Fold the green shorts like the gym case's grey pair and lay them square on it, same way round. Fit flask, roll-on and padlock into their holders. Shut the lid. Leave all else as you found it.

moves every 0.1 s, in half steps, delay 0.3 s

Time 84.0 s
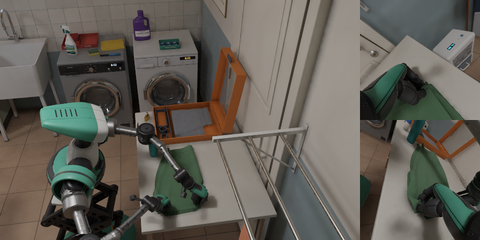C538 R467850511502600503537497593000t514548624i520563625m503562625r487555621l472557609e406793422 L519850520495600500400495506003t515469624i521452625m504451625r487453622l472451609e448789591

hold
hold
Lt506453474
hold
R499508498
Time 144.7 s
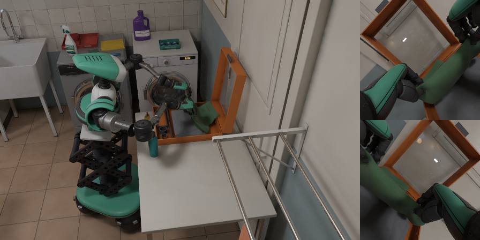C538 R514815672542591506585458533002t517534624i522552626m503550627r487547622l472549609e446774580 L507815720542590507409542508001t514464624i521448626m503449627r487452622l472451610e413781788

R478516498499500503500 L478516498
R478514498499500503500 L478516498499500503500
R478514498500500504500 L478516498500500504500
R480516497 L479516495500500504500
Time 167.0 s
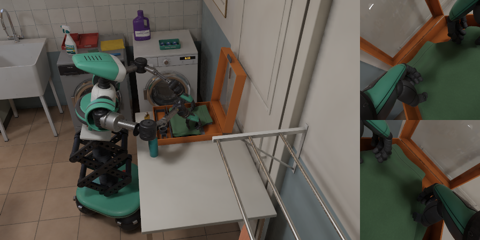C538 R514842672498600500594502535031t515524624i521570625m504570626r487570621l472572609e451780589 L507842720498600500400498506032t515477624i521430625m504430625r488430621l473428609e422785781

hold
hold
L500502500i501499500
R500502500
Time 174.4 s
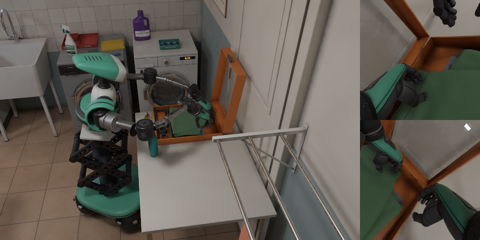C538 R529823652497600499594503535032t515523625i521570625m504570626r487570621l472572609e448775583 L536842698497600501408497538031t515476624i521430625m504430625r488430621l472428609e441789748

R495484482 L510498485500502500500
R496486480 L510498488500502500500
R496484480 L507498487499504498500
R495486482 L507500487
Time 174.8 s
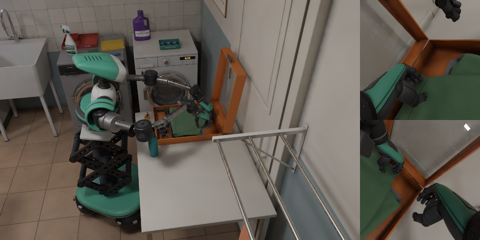C538 R528820648497600499594503535032t515523625i521570625m504570626r487570621l472572609e446774581 L539843695496600501408496540031t515476624i521430625m504430625r488430621l472428609e443789742

R495486482e492488489 L506500490502502499500
R495486482 L504500491500504500500
R496486480 L504498491500504500500
R496486480 L502498492
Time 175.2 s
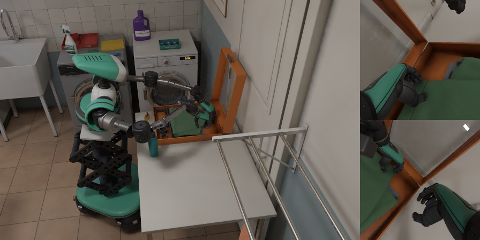C538 R527817644497600499594503535032t515523625i521570625m504570626r487570621l472572609e444774578 L540842692497600501409497542031t515476624i521430625m504430625r488430621l472428609e443789738

R495486482 L501498493499502498500
R493486483 L498496496
R493486483 L498494496498500496500
R493486483499500498500 L497490495e499490514
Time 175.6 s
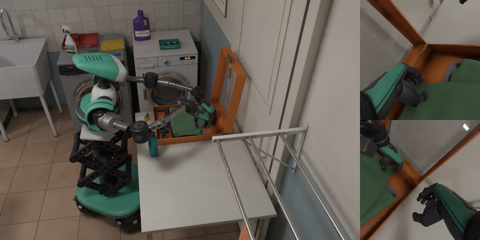C538 R526814640497600499594503535032t515523625i521570625m504570626r487570621l472572609e442772575 L541842690497600501410496544031t515476624i521430625m504430625r488430621l472428609e444789734

R493486483501500497500 L497486495498500496500e499490514
R491486482 L495482496498500496500e499492514
R489486483 L496480497498500496500e497494515
R488488482 L496480497498500496500e499492514
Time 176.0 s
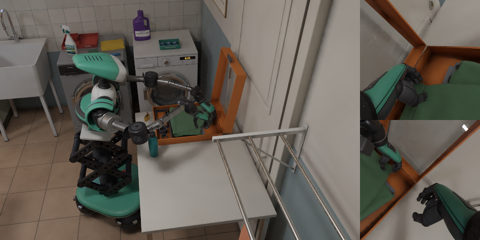C538 R525812637498600499594503535032t515523625i521570625m504570626r487570621l472572609e441772573 L541841689499600500410499544031t515476624i521430625m504430625r488430621l472428609e444789736

R488490482499500498500 L496478497498500496500
R489488483501500497500 L496476497498500496500
R487488484 L494476497498500496500
R487488484 L495478498498500496500
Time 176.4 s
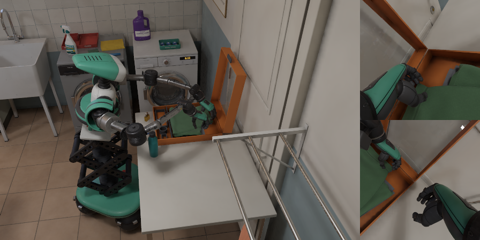C538 R523809633498600499594502535032t515523625i521570625m504570626r487570621l472572609e438771569 L540837688501600499410502544031t515476624i521430625m504430625r488430621l472428609e443787739

R491490487 L496480500
R494494492 L497486499499500498500
hold
hold
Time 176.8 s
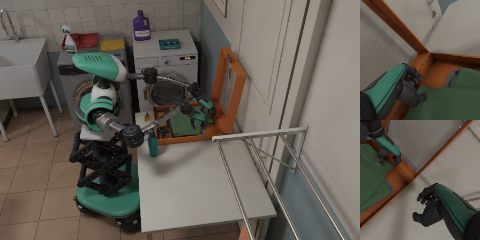C538 R520807630500600500594500535032t515523625i521570625m504570626r487570621l472572609e435771566 L539833688504600498410505544031t515476624i521430625m504430625r488430621l472428609e443785742

R500498500
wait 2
R498496492507500501500t500498500i500502500m500502500r500502500l500502500 L494490506
R497494481513500502500t500493500i500508500m500508500r500508500l500508500 L487480514
R493492470518502504500t500488500i500513500m500513500r500513500l501510500 L480468522499500498500
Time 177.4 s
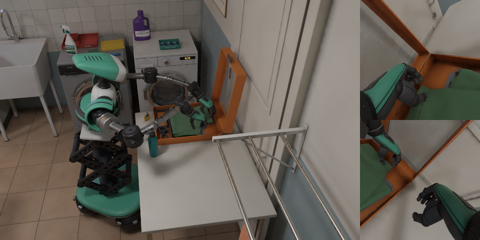C538 R520806629499600500594501535032t515523625i521570625m504570626r487570621l472572609e434771565 L539831688505600497410505544031t515476624i521430625m504430625r488430621l472428609e443785743

R488490465523502506500t500484500i500516500m500516500r500516500l501513500 L476464527
R486492462526502506500t500482500i500516500m500517500r500517500l500513499 L474462528
R486494462527502508500t500482500i500516500m500517500r500515500l500513496 L472462529499502498500
R485496463527504508500t500483499i500513500m500517500r500513500l500512495 L473464530
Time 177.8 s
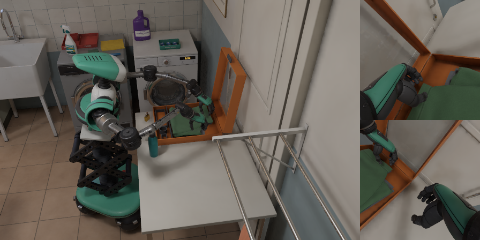C538 R519805625497599510594499534051t515514625i521581626m504580626r487581621l473582609e431772563 L537827691506600497410506544031t515476624i521430625m504430625r488430621l472428609e442783748

R483496464526504506500t500489498i500508499m500512499r500512500 L473466530
R481498465524502507500i500506498r500507500l499507496 L473468530500500500500e479482541
R481500465526502506500r500504500l499505497 L471470531
R479502466527502508500 L471474531499500498500
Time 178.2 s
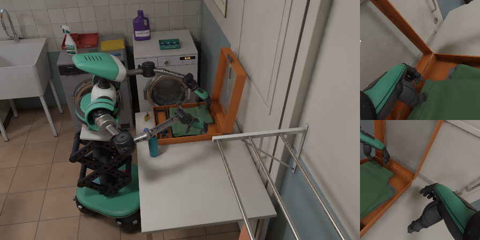C538 R516804618493595529595497532096t515491624i521601626m504603626r487601622l473598606e424775557 L531819697507600497411508545031t515476624i521430625m504430625r488430621l472428609e438781758

R478502464527502508500t500499500 L471476531
R477502465527502508500 L471480531
R476504463524502507500 L471482531
R470508461524502507500 L471482531501500502500
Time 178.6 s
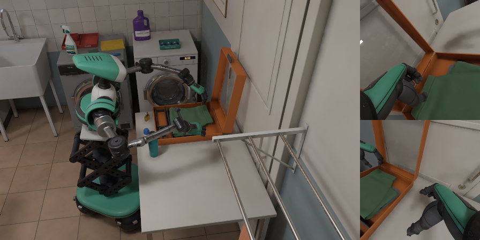C538 R512804611488588546595497530096t515488623i521601626m504607625r487607622l473601604e417778553 L525814703508600496411509544031t515476624i521430625m504430625r488430621l472428609e434778766

R468512461527502508500 L471482531
R462516459527502508500 L470484532
R460518460526502506500 L471484534502502504500
R455520463526502506500 L471484534
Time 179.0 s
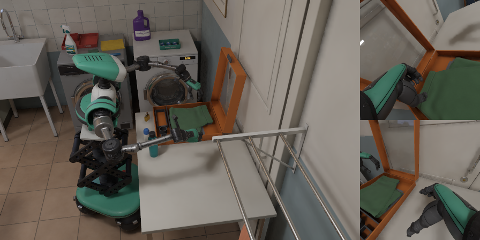C538 R506805604485577562596496528096t515488623i521601626m504607625r487607622l473601604e410780549 L519810710508600497411509544031t515476624i521430625m504430625r488430621l472428609e428777774

R453522464525502509500 L471486534
R453524466525502509500 L469488535e469492528
R453526471524502507500 L469488535499500503500
R456524478523502506500 L471490531
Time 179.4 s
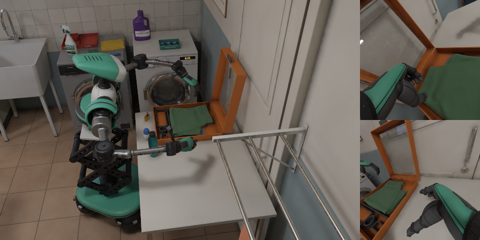C538 R497808596483563576597496526096t515488623i521601626m504607625r487607622l473601604e400780546 L513807717507600497411507545031t515476624i521430625m504430625r488430621l472428609e423777779

R461522482519502506500e470508495 L474494528501500502500e484502513
R465520485517502507500e471520497 L476494527e475498518
R466518491519502506500e470534498 L474496528e483496511
R463522495519500506500e468542499 L473496530e471498518
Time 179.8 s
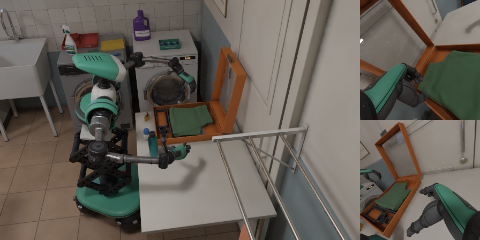C538 R488813591481548586597496523096t515488623i521601626m504607625r487607622l473601604e392780545 L507805724506600497411507545031t515476624i521430625m504430625r488430621l472428609e417776785

R459526499522500507500e468544504 L468498533501500502500
R454530504524502507500e460544506 L464498539502500504500
R450534509524502507500e453550509 L457498543
R445538511524502507500e448554514 L453500548502500504500
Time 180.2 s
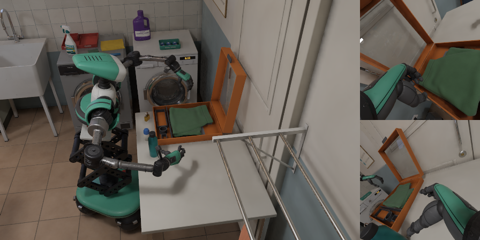C538 R481817589481536591598497522096t515488623i521601626m504607625r487607622l473601604e385786544 L502804730506600498411506545031t515476624i521430625m504430625r488430621l472428609e411776789

R440542514526502506500e450554517 L449500550503500505500
R435546514526502506500e446550522 L447498553503500505500
R439546512523502506500e450548525 L449498550
R449536511519500506500e457544525 L458498541500500504500
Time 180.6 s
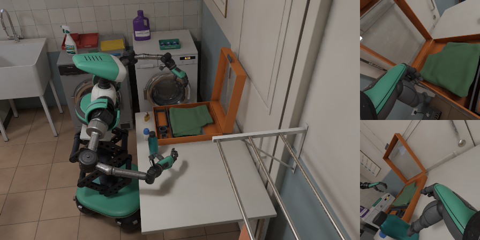C538 R470823591481518597598498520096t515488623i521601626m504607625r487607622l473601604e376796546 L493804739503600499411503545031t515476624i521430625m504430625r488430621l472428609e401776794

R465526507514500504500e469538523 L471500527
R484512504 L487500514
hold
hold
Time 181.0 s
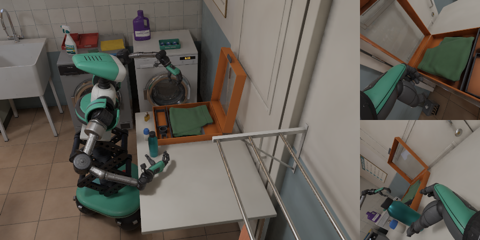C538 R458831594482501598598500519096t515488623i521601626m504607625r487607622l473601604e366806551 L483804749501600500411501545031t515476624i521430625m504430625r488430621l472428609e390777798

hold
hold
R497498506498504501500t500503501i500501500m500497500r500498500l500497502
R491498514498508501500t500506502i500498500m500494501r500492500l500496502e472512515
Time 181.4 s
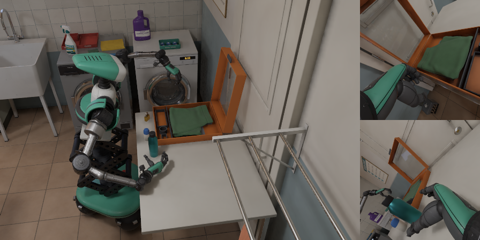C538 R457832594482500598598499518096t515488623i521601626m504607625r487607622l473601604e364809553 L482804750500600500411500545031t515476624i521430625m504430625r488430621l472428609e388777799

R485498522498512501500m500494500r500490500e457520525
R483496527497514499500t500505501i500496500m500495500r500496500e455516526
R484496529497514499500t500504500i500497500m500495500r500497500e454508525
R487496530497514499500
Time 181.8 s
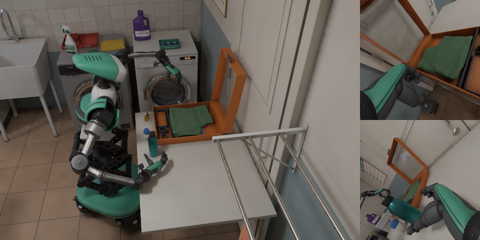C538 R456832596485500599599500515094t515492624i521600626m504602625r487601622l473598606e361809554 L482804750500600500411500545031t515476624i521430625m504430625r488430621l472428609e388777799

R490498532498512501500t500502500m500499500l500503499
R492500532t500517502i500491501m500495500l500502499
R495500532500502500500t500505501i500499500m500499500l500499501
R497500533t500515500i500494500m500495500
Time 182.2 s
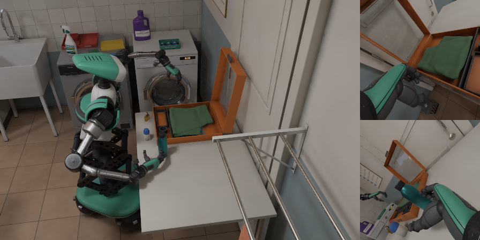C538 R454832602495502600600500505085t515497625i521596626m504597625r487597622l473597606e352812559 L482804750500600500411500545031t515476624i521430625m504430625r488430621l472428609e388777799

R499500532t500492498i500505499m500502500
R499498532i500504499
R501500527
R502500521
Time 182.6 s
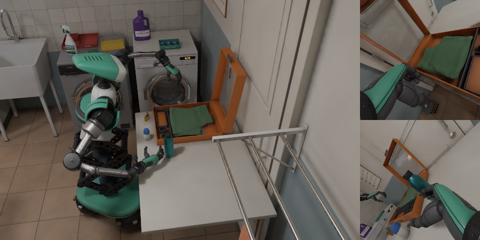C538 R453832609497503600600500503067t515510626i521591626m504593625r487596622l472597606e349812561 L482804750500600500411500545031t515476624i521430625m504430625r488430621l472428609e388777799

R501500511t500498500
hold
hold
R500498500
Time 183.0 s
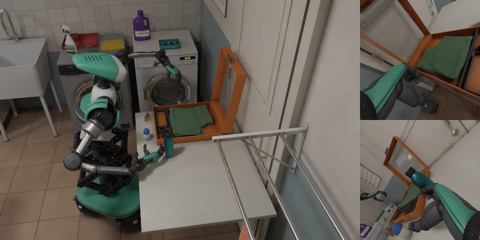C538 R453832615497503600600500503082t515499624i521596625m504596625r487596622l472597606e349812561 L482804750500600500411500545031t515476624i521430625m504430625r488430621l472428609e388777799

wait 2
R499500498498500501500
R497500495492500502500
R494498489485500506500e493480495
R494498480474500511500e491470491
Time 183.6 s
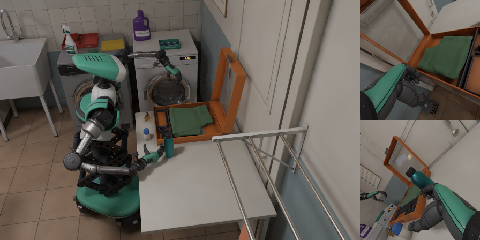C538 R453832615497503600600500503083t515497624i521596625m504596625r487596622l472597606e349812561 L482804750500600500411500545031t515476624i521430625m504430625r488430621l472428609e388777799

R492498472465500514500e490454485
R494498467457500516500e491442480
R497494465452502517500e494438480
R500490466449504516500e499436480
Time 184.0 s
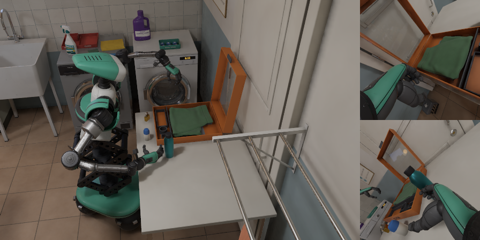C538 R452832612497516599600507502083t515497624i521596625m504596625r487596622l472597606e347808560 L482804750500600500411500545031t515476624i521430625m504430625r488430621l472428609e388777799

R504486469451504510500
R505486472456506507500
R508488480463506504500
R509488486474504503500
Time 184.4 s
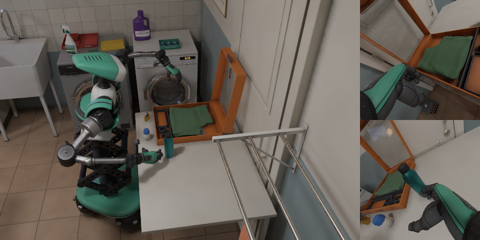C538 R451832604495549587598518496083t515497624i521596625m504596625r487596622l472597606e346795556 L482804750500600500411500545031t515476624i521430625m504430625r488430621l472428609e388777799

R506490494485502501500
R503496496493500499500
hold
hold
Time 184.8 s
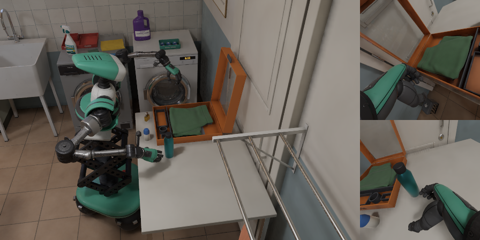C538 R453830600496568574597519488083t515497624i521596625m504596625r487596622l472597606e347786554 L482804750500600500411500545031t515476624i521430625m504430625r488430621l472428609e388776799

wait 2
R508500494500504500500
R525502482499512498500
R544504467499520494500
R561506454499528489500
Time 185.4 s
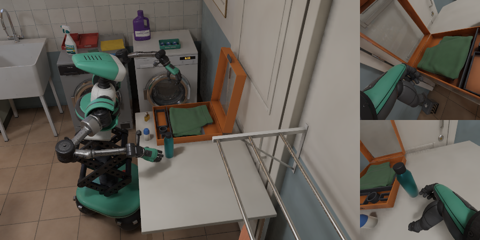C538 R453830599496569572598518488083t515497624i521596625m504596625r487596622l472597606e348785553 L482804750500600500411500545031t515476624i521430625m504430625r488430621l472428609e388776799

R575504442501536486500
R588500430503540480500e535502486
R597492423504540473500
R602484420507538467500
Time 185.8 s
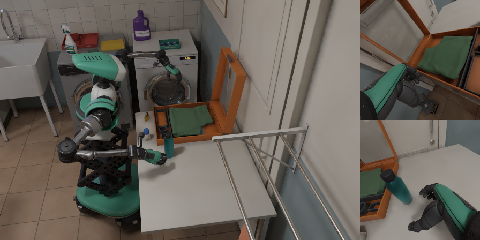C538 R462831593508569572596514475083t515497624i521596625m504596625r487596622l472597606e351784551 L482804750500600500411500545031t515476624i521430625m504430625r488430621l472428609e388776799

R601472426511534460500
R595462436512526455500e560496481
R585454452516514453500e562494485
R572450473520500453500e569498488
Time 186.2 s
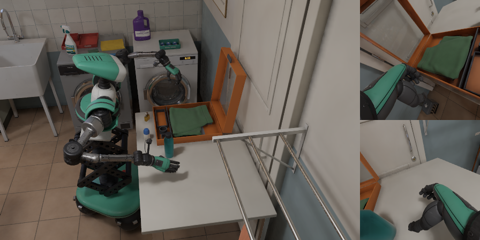C538 R483829578539562568587500450083t515497624i521596625m504596625r487596622l472597606e360784548 L482804750500600500411500545031t515476624i521430625m504430625r488430621l472428609e388777799

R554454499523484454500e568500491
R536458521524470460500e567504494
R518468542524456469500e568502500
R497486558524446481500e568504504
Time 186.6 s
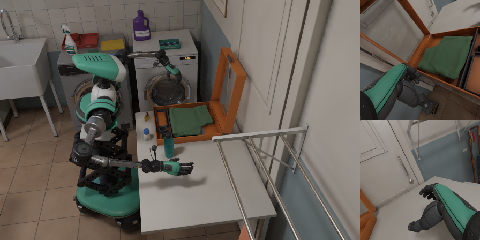C538 R502819568563537568578480440083t515497624i521596625m504596625r487596622l472597606e373782545 L482804750500600500411500545031t515476624i521430625m504430625r488430621l472428609e388777799

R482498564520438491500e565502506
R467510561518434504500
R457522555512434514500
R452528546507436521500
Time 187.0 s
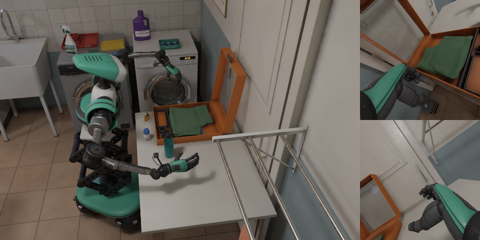C538 R506812577545511589586470460083t515497624i521596625m504596625r487596622l472597606e388783544 L482804750500600500411500545031t515476624i521430625m504430625r488430621l472428609e388777799

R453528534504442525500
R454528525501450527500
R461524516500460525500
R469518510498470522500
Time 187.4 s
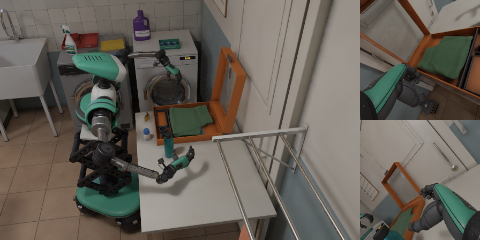C538 R496816589500504600598479501083t515497624i521596625m504596625r487596622l472597606e399784546 L482804750500600500411500545031t515476624i521430625m504430625r488430621l472428609e388777799

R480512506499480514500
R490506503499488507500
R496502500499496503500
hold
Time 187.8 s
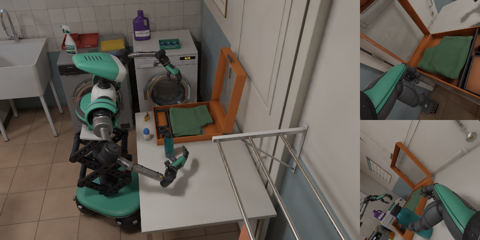C538 R487821593470500595595497530083t515497624i521596625m504596625r487596622l472597606e406784548 L482804750500600500411500545031t515476624i521430625m504430625r488430621l472428609e388777799

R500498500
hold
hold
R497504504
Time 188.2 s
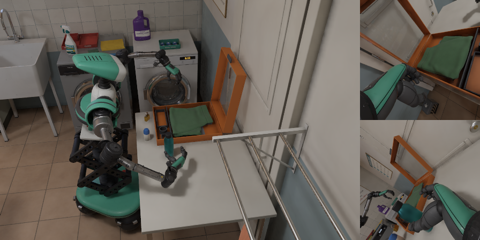C538 R485822593465500594594500535083t515497624i521596625m504596625r487596622l472597606e407785548 L482804750500600500411500545031t515476624i521430625m504430625r488430621l472428609e388777799

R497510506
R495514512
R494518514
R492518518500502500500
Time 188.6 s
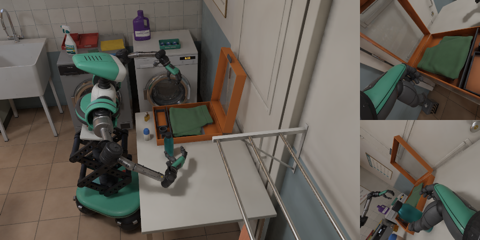C538 R485822593465500594594500535083t515497624i521596625m504596625r487596622l472597606e407785548 L482804750500600500411500545031t515476624i521430625m504430625r488430621l472428609e388777799

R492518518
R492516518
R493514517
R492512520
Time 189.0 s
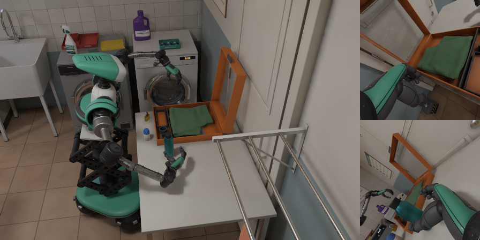C538 R484826597466500594594500534083t515497624i521596625m504596625r487596622l472597606e407785548 L482804750500600500411500545031t515476624i521430625m504430625r488430621l472428609e388777799

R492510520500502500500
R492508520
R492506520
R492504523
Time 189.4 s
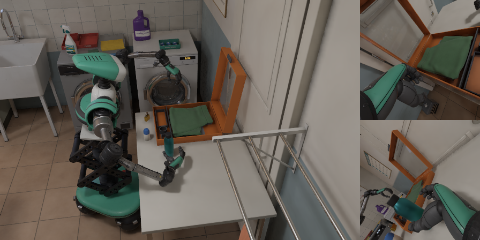C538 R482829601466500594594500534083t515497624i521596625m504596625r487596622l472597606e407786548 L482804750500600500411500545031t515476624i521430625m504430625r488430621l472428609e388777799

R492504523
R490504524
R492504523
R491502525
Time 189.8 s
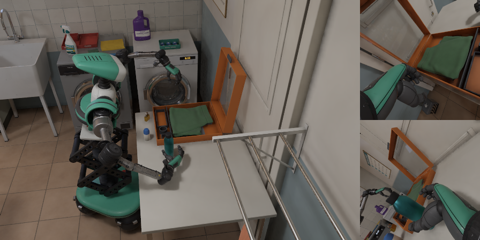C538 R481831605467500594594500533083t515497624i521596625m504596625r487596622l472597606e406786548 L482804750500600500411500545031t515476624i521430625m504430625r488430621l472428609e388777799

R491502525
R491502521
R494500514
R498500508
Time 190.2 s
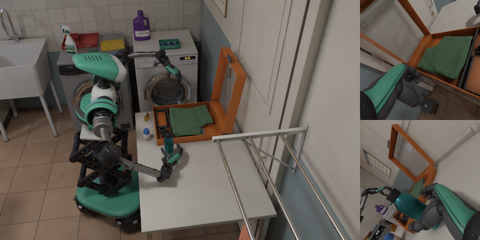C538 R479831610467500594594500533083t515497624i521596625m504596625r487596622l472597606e405786548 L482804750500600500411500545031t515476624i521430625m504430625r488430621l472428609e388777799

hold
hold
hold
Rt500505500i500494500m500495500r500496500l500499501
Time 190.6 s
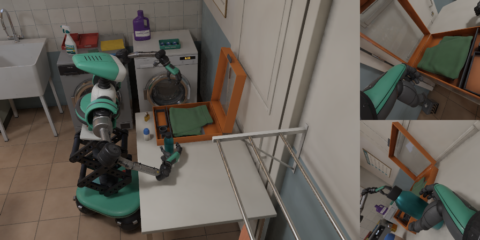C538 R478832613467500594594500533083t515497624i521596625m504596625r487596622l472597606e404786548 L482804750500600500411500545031t515476624i521430625m504430625r488430621l472428609e388777799

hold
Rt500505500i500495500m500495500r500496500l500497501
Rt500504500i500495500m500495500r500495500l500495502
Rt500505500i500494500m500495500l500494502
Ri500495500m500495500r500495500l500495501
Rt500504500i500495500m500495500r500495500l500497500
